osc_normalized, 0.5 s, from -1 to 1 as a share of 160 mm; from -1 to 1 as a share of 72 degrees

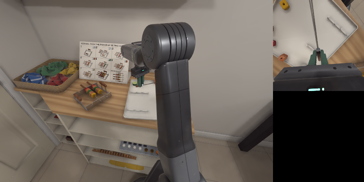R 390 426 227, -3 -10 -99, -98 19 1, 13. Base. Head 40 39. Camera -104 57 673, 60 49 -63, 64 -77 0

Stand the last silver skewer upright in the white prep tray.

[0.217, 0.043, 0.061, -0.132, 0.096, -0.591, 1.00, 0.000, 0.000, 0.000, 0.000, 0.000]
